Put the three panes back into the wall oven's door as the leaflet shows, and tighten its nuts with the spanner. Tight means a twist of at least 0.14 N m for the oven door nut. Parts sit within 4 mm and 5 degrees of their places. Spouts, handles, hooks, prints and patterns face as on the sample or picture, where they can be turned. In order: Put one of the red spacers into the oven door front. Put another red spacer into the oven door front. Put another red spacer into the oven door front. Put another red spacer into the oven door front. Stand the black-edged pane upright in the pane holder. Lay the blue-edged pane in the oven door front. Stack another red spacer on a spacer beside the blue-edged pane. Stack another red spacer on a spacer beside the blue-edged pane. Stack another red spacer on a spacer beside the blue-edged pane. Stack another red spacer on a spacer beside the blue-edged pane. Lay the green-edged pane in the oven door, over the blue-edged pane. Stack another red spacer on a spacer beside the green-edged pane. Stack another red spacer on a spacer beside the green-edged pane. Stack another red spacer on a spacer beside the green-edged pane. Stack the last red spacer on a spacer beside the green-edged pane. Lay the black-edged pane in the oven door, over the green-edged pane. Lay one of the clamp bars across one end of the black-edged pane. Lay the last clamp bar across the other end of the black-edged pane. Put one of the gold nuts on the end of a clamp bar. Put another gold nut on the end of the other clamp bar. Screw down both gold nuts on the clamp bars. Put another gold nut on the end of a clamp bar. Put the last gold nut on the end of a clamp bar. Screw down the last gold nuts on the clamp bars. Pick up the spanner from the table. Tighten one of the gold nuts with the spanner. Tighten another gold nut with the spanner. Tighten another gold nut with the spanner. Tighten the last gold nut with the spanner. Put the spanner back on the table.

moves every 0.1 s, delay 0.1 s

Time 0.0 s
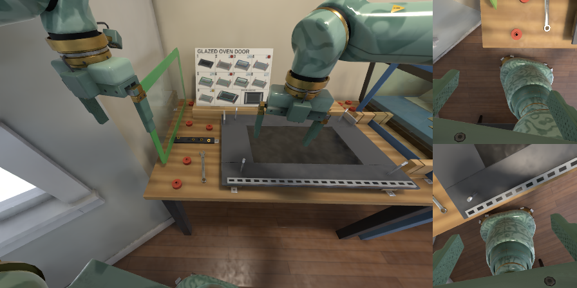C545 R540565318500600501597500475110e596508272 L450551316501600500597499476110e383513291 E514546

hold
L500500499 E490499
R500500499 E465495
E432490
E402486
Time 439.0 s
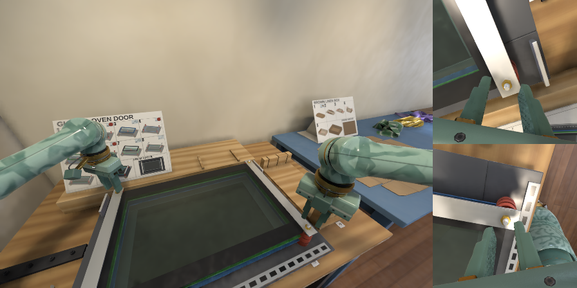C530 R565595311500600501568501427024e623534268 L409598342500600500404500526035e379557278 E500530

R500490499 L515500458500483500500
L515500458499483500500
R500500500 L514500461499485499500
L512500466499487499500
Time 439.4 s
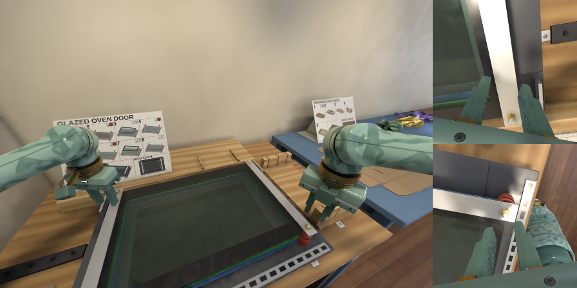C530 R565590311500600501568501427024e623532267 L415597325499600501400499503035e372554268 E500530

L509500475499490500500
L506500483499493500500
L503500491
L501500497
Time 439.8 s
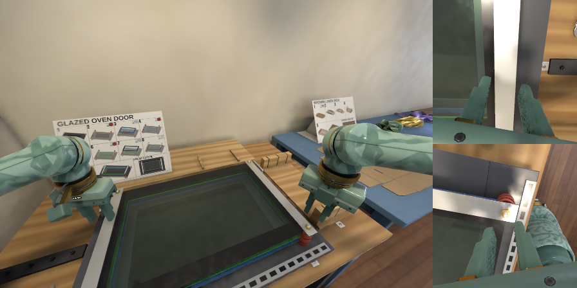C530 R565590311500600501568501427024e623532268 L419597314499600500401499487035e369552263 E500530

hold
hold
B500500504
B500500517
B500500533
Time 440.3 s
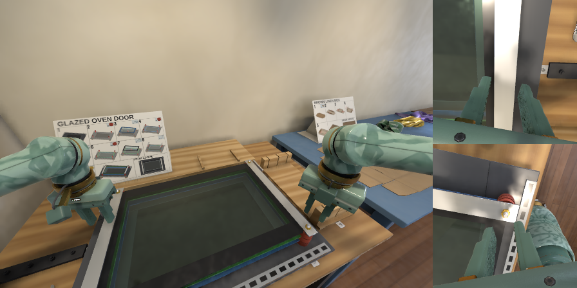C530 R565590311500600501568501427024e623532268 L419597313499600500401499486035e368552263 E500530

B500500548
B500500559
B500500564
B500500563
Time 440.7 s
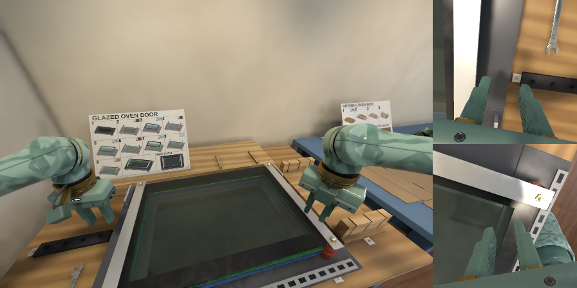C530 R565590311500600501568501427024e623532267 L419597313499600500401499486035e369552263 E500530

B500500557
B500500545
B500500531
B500500513
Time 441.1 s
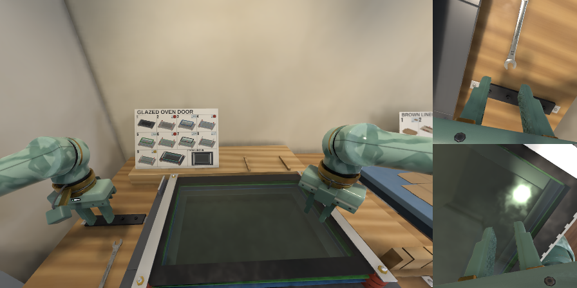C530 R565590311500600501568500427024e623532268 L419597313500600500401500486035e369552263 E500530

hold
hold
hold
hold
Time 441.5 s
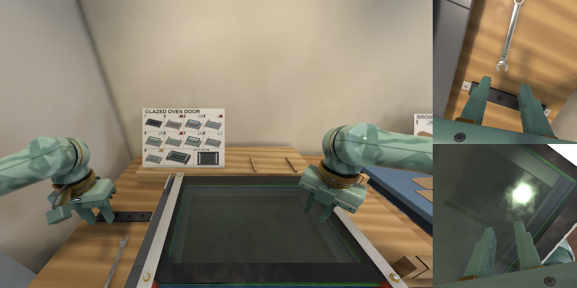C530 R565590311500600501568501427024e623532268 L419597313499600500401499486035e368552263 E500530

L500506500
L500514500
L500524499
L500532500
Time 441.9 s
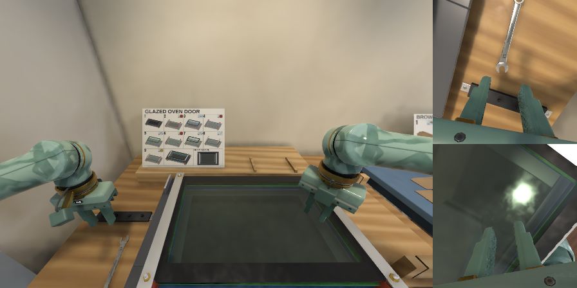C530 R565590311500600501568501427024e623532268 L419601313499600500401499486035e369554263 E500530

L500538500
L500541500
L500539500
L500534499
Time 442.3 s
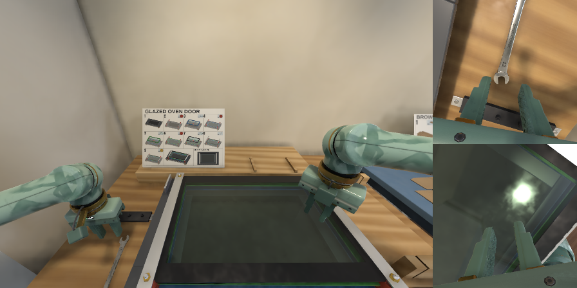C530 R565590311500600501568501427024e623532267 L419617313499600499401499486035e369560262 E500530

L501524499
L500515499
L500507500
hold
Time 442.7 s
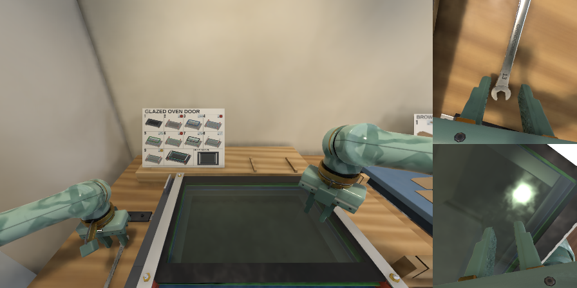C530 R565590311500600501568501427024e623532267 L419629313499600499401499486035e370565261 E500530

hold
hold
hold
L500505499
L500511499500501499500
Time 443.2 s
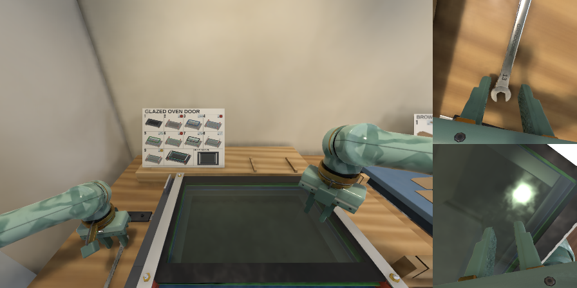C530 R565590311500600501568501427024e623532267 L419630313499600500401499486035e370566261 E500530

L500512499
L500511499
L500510499
L501509499
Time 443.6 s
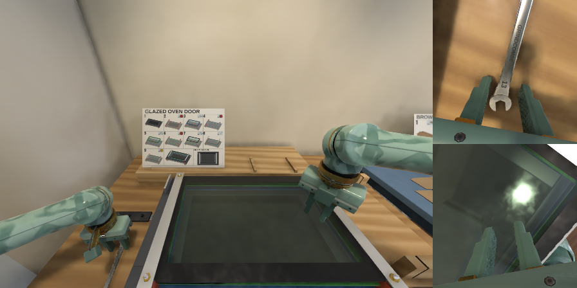C530 R565590311500600501568501427024e623532268 L419635313500600499401500487035e371568261 E500530

L500505500
hold
hold
L500499500501500500465
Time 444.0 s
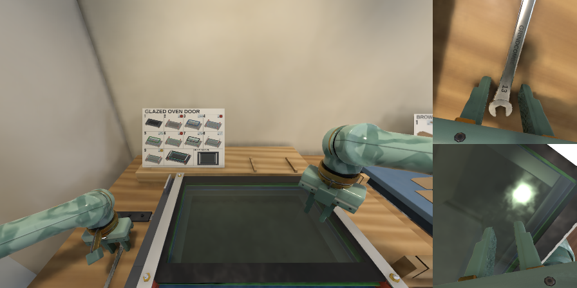C530 R565590311500600501568501427024e623532267 L419637313500600499401500487035e371569261 E500530

hold
hold
hold
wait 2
L500492499
